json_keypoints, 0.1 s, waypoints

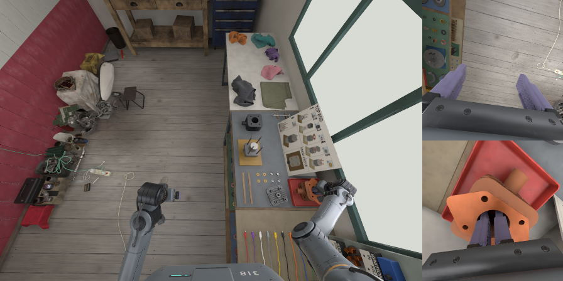R 265 -638 91, 0 0 -100, 73 68 0, 13. L 251 200 288, 0 0 -100, 0 100 0, 94. Base. Head -2 66. Camera 219 -2 1008, 40 -1 -92, -3 -100 0
{"right": {"points": [265.5, -638.3, 211.1, 253.4, -649.5, 91.1, 277.5, -627.1, 91.1]}, "left": {"points": [250.6, 200.3, 408.2, 250.6, 257.3, 288.2, 250.6, 143.3, 288.2]}, "base": [0.0, 0.0, 0.000], "head": [-0.027, 1.156]}

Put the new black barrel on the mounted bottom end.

{"right": {"points": [265.4, -638.3, 232.2, 253.4, -649.5, 112.2, 277.7, -627.3, 112.2]}, "left": {"points": [250.7, 200.3, 407.8, 250.7, 257.3, 287.8, 250.7, 143.3, 287.8]}, "base": [-0.2, -0.3, 0.000]}
